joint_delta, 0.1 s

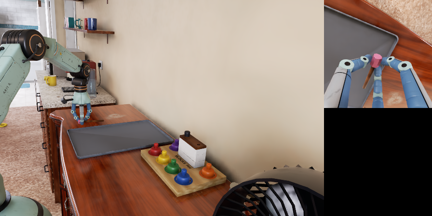R joints 74 41 75 6 63 -34, 162 -579 1029, 0 0 -100, 73 -69 0, 19, tips 0 -23 149, 12 8 146, -13 7 147. Torso joints 308. Base. Camera -712 266 1480, 43 -85 -30, -88 -47 6

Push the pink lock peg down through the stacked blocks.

R500500499500501500485t500503499i499498499m501498499 B500500500
